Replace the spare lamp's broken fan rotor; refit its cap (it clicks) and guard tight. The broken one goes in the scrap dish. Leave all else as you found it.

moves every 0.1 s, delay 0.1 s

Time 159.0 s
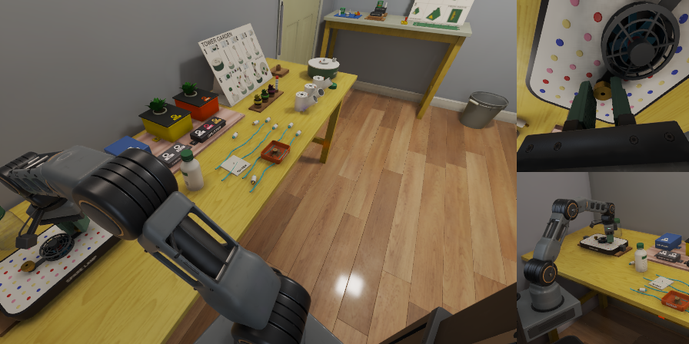C543 R382634335500600500402500478022e456561303

hold
R500500500500501500490
R500500500500502500500
R500500500500506500500
R500500500500511500500
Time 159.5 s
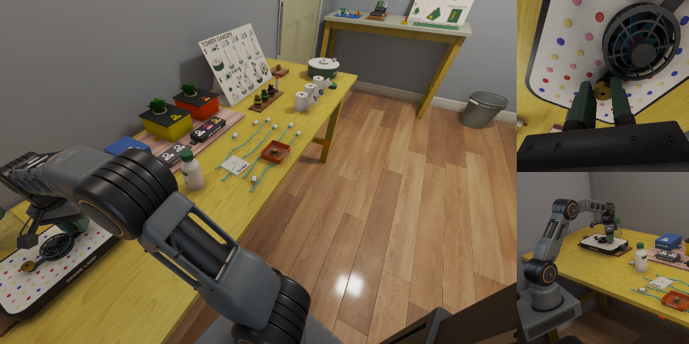C543 R382634335500600500402500478022e456561303

R500500500500513500500
R500500500500514500500
R500500500500514500500
R500500500500513500500
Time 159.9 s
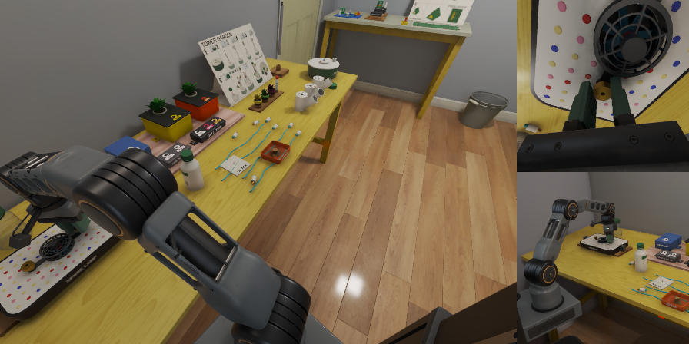C543 R382634335500600500400500496022e456561303

R500500500500508500500
hold
hold
R500500500500501500500
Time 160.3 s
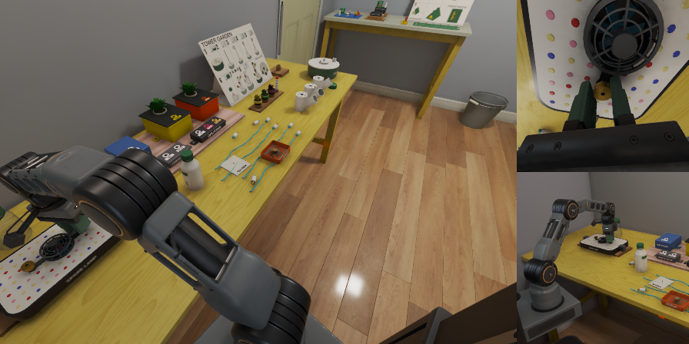C543 R382634335500600500400500508022e456561303

R500500500500503500500
R500500500500508500500
R500500500500513501500
R500500500500516501500
